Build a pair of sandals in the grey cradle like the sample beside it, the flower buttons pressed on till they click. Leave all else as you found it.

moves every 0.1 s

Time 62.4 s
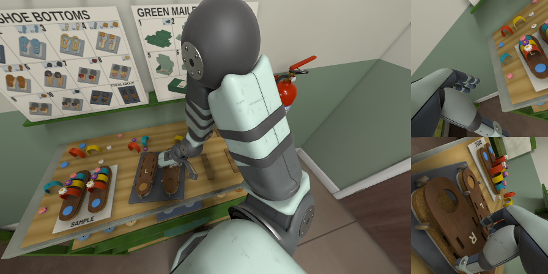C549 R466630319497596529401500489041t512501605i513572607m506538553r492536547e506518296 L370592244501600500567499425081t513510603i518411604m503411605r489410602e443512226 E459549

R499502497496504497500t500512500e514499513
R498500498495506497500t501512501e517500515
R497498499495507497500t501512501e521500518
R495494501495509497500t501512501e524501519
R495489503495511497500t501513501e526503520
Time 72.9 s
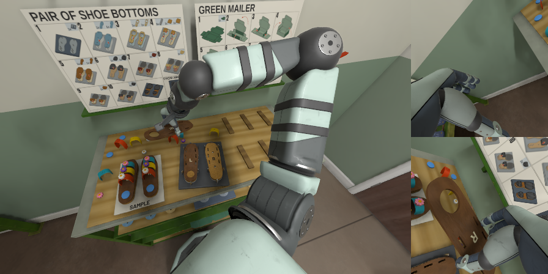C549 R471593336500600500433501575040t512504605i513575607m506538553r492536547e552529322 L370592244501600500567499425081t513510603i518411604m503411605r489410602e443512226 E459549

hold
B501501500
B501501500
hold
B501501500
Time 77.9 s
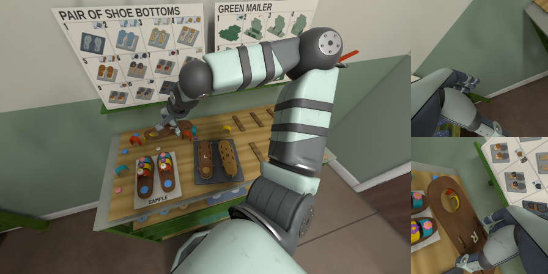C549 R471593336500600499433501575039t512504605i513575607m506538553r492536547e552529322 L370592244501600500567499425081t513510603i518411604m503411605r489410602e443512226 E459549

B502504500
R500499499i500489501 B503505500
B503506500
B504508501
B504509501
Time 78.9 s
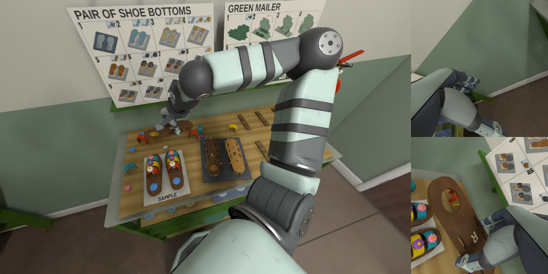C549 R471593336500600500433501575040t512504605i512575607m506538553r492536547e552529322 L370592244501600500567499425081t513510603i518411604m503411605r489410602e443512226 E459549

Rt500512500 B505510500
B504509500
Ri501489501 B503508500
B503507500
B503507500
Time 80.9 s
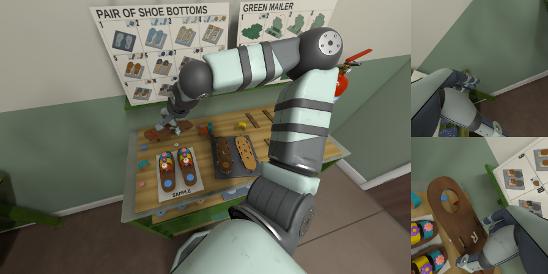C549 R471593336500600500433501575039t512504605i513575607m506538553r492536547e553529322 L370592244501600500567499425081t513510603i518411604m503411605r489410602e443512226 E459549

B504510500
B505509500
B504508501
B504508501
B503508500
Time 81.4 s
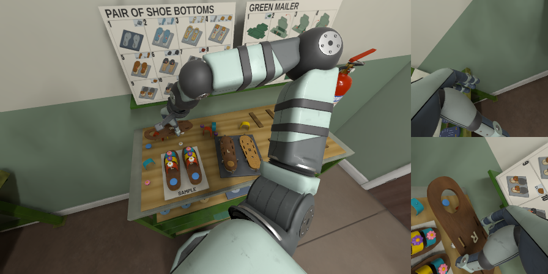C549 R471593336500600499433501575039t512504605i513575607m506538553r492536547e553529322 L370592244501600500566499425081t513510603i518411604m503411605r489410602e443512226 E459549

B503507499
Ri500489500 B502505500
B502504500
hold
hold
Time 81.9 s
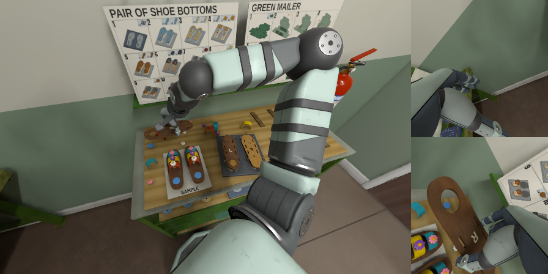C549 R471593336500600500433501575039t512504605i513575607m506538553r492536547e552529322 L370592244501600500566499425081t513510603i518411604m503411605r489410602e443512226 E459549

Ri500489501
hold
hold
hold
R499494498
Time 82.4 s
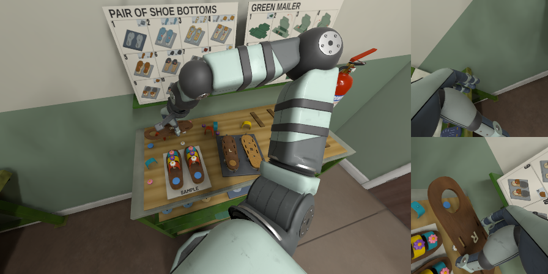C549 R471593336500600499433501575039t512504605i512575607m506538553r492536547e552529322 L370592244501600500567499425081t513510603i518411604m503411605r489410602e443512226 E459549

R496492498500499500500
R489501496500493500500
R483513494500485500500t500504500i500499500m499499509r500498509
R481520494500478500500i501500500m500499508r500498508
R482521495500473501500t501507500i501498500m500500504r500499504
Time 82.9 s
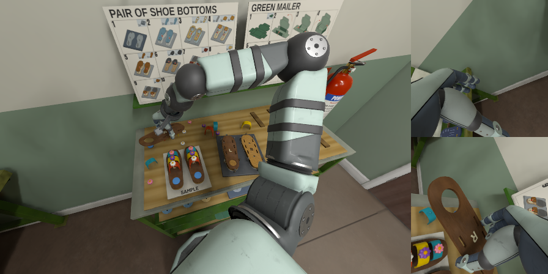C549 R464598334501600499417501556040t512504605i513578607m505536560r492534554e550531324 L370592244501600500567499425081t513510603i518411604m503411605r489410602e443512226 E459549

R484521495500471501500t501506500m500500497r500500498
R485520495501471501500i500494501m500500497
R484520494501471500500m500500497r500500498
R484520494500471500500m500500497r500500498
R484521494500471501500i500494500r500500498
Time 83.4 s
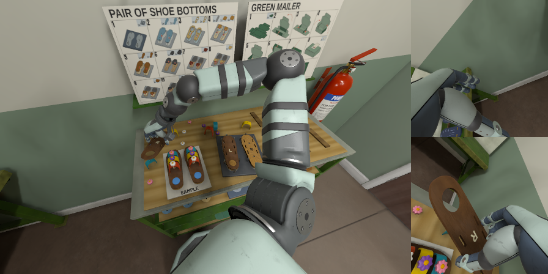C549 R455608332501600500401501511040t513505605i513578607m505537556r492534550e547540331 L370592244501600500567499425081t513510603i518411604m503411605r489410602e443512226 E459549

R484521494500471501500t500506500m500500498r500500498e482517511
R484520494501470501500e477516510
R484520494501471501500
R484520494500471501500t500507500i500494501m500501499r500501499
R484521494500471501500
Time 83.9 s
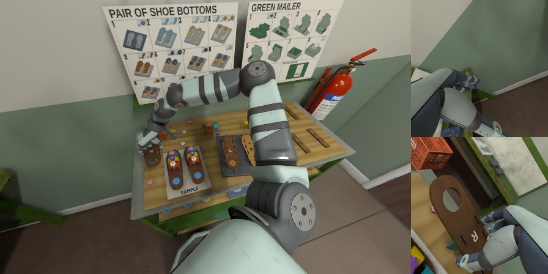C549 R446620329499600500411499454040t513505605i513577606m505537553r492534548e535547335 L370592244501600500567499425081t513510603i518411604m503411605r489410602e443512226 E459549

R484522495500473501500
R485523495500477501500
R489520496500486500500r500501499
R495515497501495500500
R499508498
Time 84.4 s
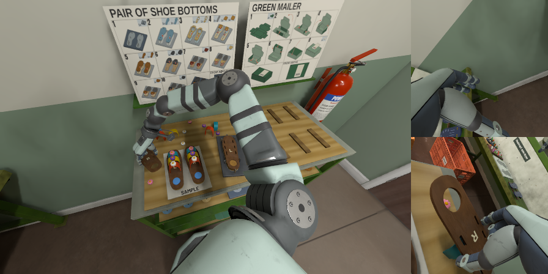C549 R440631327499600500427499431040t513505605i513577607m505538553r492536547e521553335 L370592244501600500567499425081t513510603i518411604m503411605r489410602e444512226 E459549

R501502498500500501500
hold
R501499500500500500500
R500498500
R500493499
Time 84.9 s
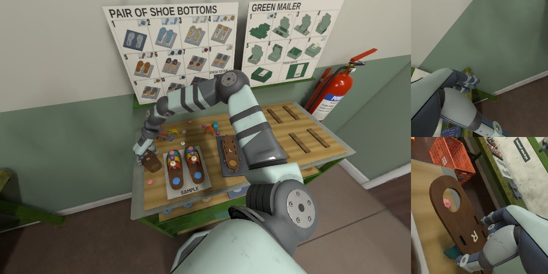C549 R440631327499600500428499431040t513505605i513577607m505538553r492536547e521553335 L370592244501600500566499425081t513510603i518411604m503411605r489410602e443512226 E459549

R502487499
R511481502
R521479506501502500500
R537484512502505501500
R551492516503507502500e554498504
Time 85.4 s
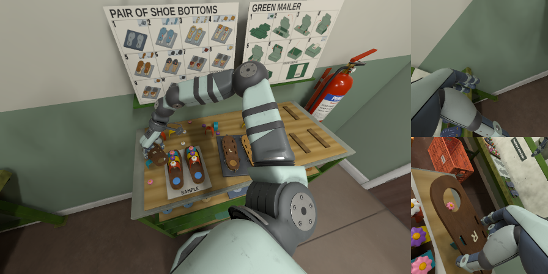C549 R451623331498600502424500435040t513505605i513577607m505538553r492536547e531548335 L370592244501600500566499425081t513510603i518411604m503411605r489410602e444512226 E459549

R558498518503509503500
R560500518504510503500
R560500517505511502500
R559499515505511501500
R559499512505510501500
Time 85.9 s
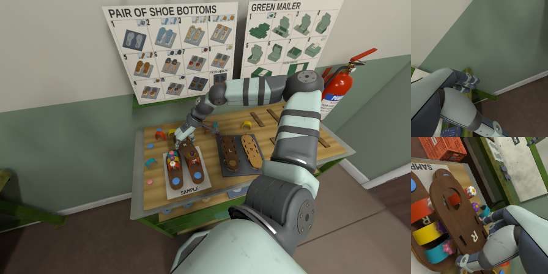C549 R482622341494599511413500450040t513505605i513577607m505538553r492536547e565552332 L370592244501600500566499425081t513510603i518411604m503411605r489410602e443512226 E459549

R560500510505510501500
R560500508504510501500e557558478
R559500506504510501500e545577476
R561500504505510500500e533574473
R560500503505511500500e525556468
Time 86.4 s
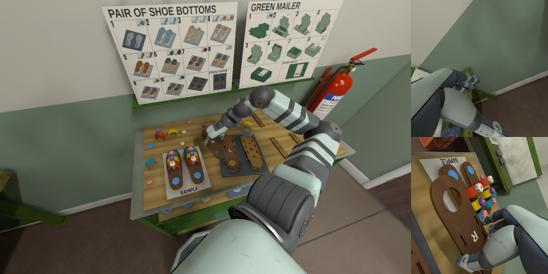C549 R513623345493598521406500467040t513505605i513577607m505538553r492536547e591584319 L370592244501600500566499425081t513510603i518411604m503411605r489410602e442512226 E459549

R555500501504510499500e522532467
R546499500504508499500e521512468
R543499500504508499500e521500468
R548499500504509499500e522497462
R555499499504510500500e523494453
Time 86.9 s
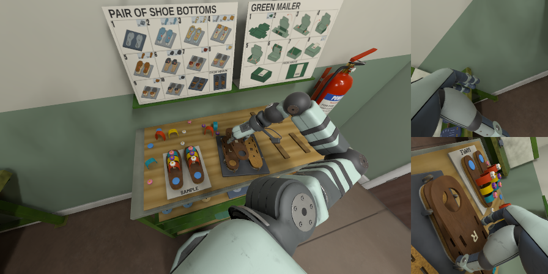C549 R539623347497596528402502482040t513505605i513577607m505538553r492536547e604593301 L370592244501600500566499425081t513510603i518411604m503411605r489410602e442512226 E459549

R556503499504508500500e520490453
R550508499503506499500e515485459
R531513499502503499500e510483472
R513516499e505487483
R503512500e502493494
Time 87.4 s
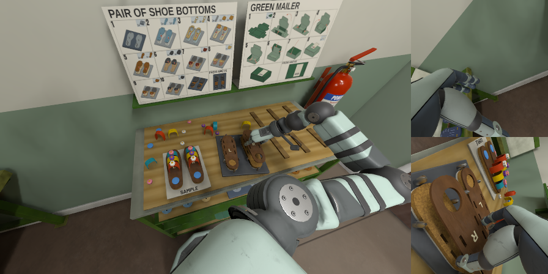C549 R556629347499595532401503489040t513505605i513577607m505538553r492536547e611587283 L369592245501600500566499425081t513510603i518411604m503411605r489410602e442513227 E459549

hold
hold
hold
hold
R499499498
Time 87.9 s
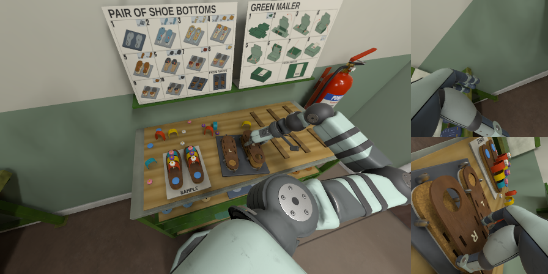C549 R556629347499595532401503490040t513505605i513577607m505538553r492536547e611586282 L369592245501600500566499425081t513510603i518411604m503411605r489410602e442512226 E459549

R499503498
R498511497e500497494
R499516497501501501500e502496493
R499515497e501498494
R500510498t500504500i500496500
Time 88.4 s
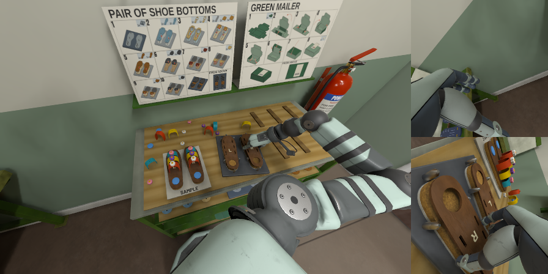C549 R556636347499595532400502490040t513505605i513577607m505538553r492536547e611585280 L369592245501600500566499425081t513510603i518411604m503411605r489410602e442512227 E459549

R500505498t500501500i500499500
R500501499t500499500i500501500
hold
Rt500499500i500501500
hold
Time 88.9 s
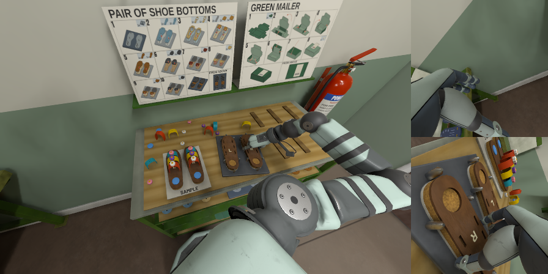C549 R556637347499595532400502490043t512503605i513579606m505538553r492536547e611585280 L369592245501600500567499425081t513510603i518411604m503411605r489410602e442512227 E459549

Rt500499500
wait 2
Rt500496500i500501500m500499504r500499504
Rt500495500m500499506
R499499498i500501499m500499506r500499504
Ri500501499m500500505r500499505
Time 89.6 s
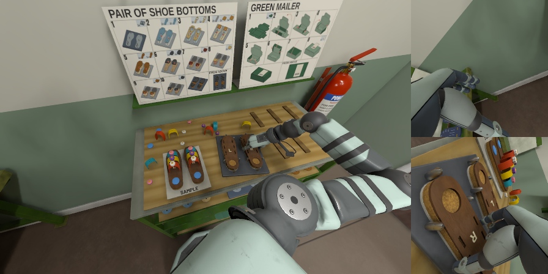C549 R555637347499595532400502490048t512498605i513580606m505536559r492535551e611585280 L369592245501600500566499425081t513510603i518411604m503411605r489410602e442512227 E459549

Rt500499500m500500504
R500499498r500500504
Rr500500502
R500498498
R500492498
R499483499i500498500
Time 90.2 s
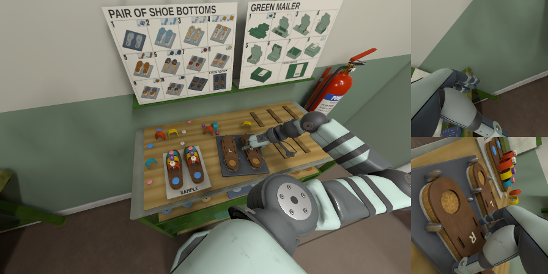C549 R555636346499595532400502490049t512497605i513581605m505536562r492534555e611585279 L369592245501600500566499425081t513510603i518411604m503411605r489410602e442512226 E459549

R495471498499498500500t500504500i500495500
R489462497499497500500i500494500e499484510
R470467496498495500500i500495500e497482521
R451479495496492499500t500503500i500496500
R440490496495490499500t500503500
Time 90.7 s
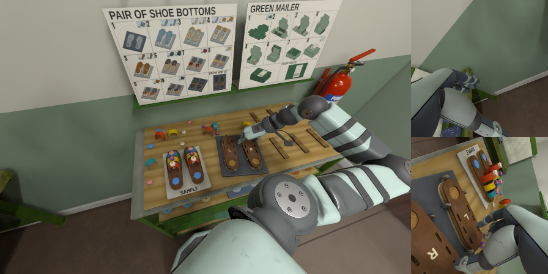C549 R543622345497596529402502483042t512501605i513574605m505536562r492534556e609579290 L369593245501600500567499425081t513510603i518411604m503411605r489410602e442513227 E459549

R437496497495489500500t500503500
R437499495495489500500t500501500
R438499491495490499500t500503500i500495500m500500499r500500499
R439498486496490499500t500499500i499500500m500500501r499500500
R438498483496490499500i500501500r499500500
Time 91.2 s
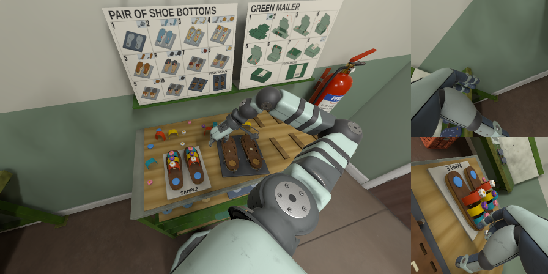C549 R511621341494598519407501464036t512505605i513571605m505536562r492534555e594577317 L370593244501600500567499425081t513510603i518411604m503411605r489410602e442512226 E459549

R439499483495490499500t500501500m500500501r500500501
R438499485495490499500
R438499488496490499500e440498537
R438500489496489499500e435500531
R438499489496489498500
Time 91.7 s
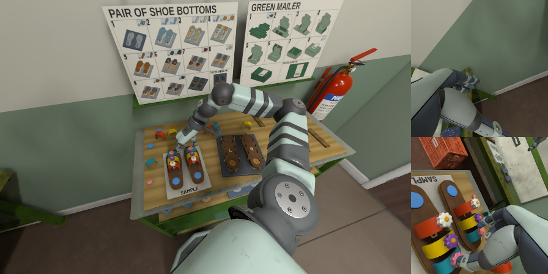C549 R478620333495599509415500447037t512505605i513573605m505536563r492534556e565575337 L370592244501600500567499425081t513510603i518411604m503411605r489410602e443512226 E459549

R437498489496490498500
R437499489496490498500
R438501489496490498500
R446509490497492499500e436500496
R456519492499494499500e448506494
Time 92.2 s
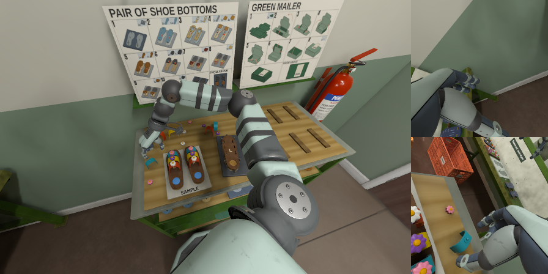C549 R446622328498600501426499433037t512505605i513573605m505536563r492534556e529571341 L370592244501600500567499425081t513510603i518411604m503411605r489410602e444512226 E459549

R475524495e469510495
R492522497500499500500e488512499
R502513499
R503505500500500501500
hold
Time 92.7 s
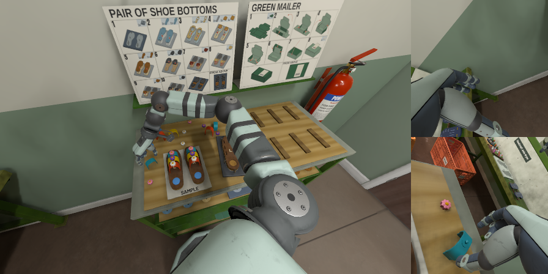C549 R440631327499600500428499431037t512505605i513573605m505536563r492534556e521576340 L370592244501600500567499425081t513510603i518411604m503411605r489410602e443512226 E459549

hold
R500507499
R500514499
R501518499500501500500
R501516499
